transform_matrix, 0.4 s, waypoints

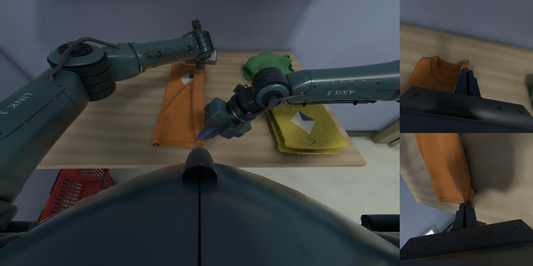R 343 -11 819, 1 59 -81, 1 -81 -59, 3. L 716 -3 823, 75 2 -66, -1 -100 -4, 4. Base. Head 0 55. Camera 101 0 1183, 57 0 -82, 0 -100 0
right matrix: 1.000 0.009 0.005 0.343 0.004 -0.808 0.589 -0.011 0.010 -0.589 -0.808 0.819; gripper: 0.003
left matrix: 0.663 -0.015 0.749 0.716 -0.042 -0.999 0.017 -0.003 0.748 -0.043 -0.663 0.823; gripper: 0.004
base: 0.000 0.000 0.000
head: -0.002 0.961

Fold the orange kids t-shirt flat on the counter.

right matrix: 1.000 0.009 0.006 0.343 0.003 -0.787 0.617 -0.015 0.010 -0.617 -0.787 0.810; gripper: 0.000
left matrix: 0.680 -0.014 0.733 0.717 -0.042 -0.999 0.020 -0.006 0.732 -0.045 -0.680 0.815; gripper: 0.000
